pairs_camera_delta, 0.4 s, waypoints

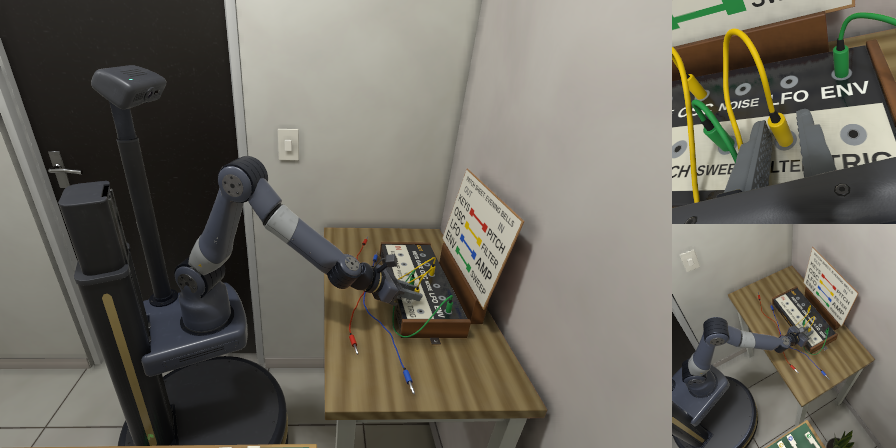R 215 188 1008, 87 31 38, 22 45 -87, 24. Base. Camera 696, 3 -89 -46

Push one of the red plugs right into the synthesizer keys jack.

position x=-10 y=-7 z=-5 rotation rx=-0.3 ry=+0.0 rz=+0.3 grip=+3 | base forward=+0 left=+0 turn_left=+0.0
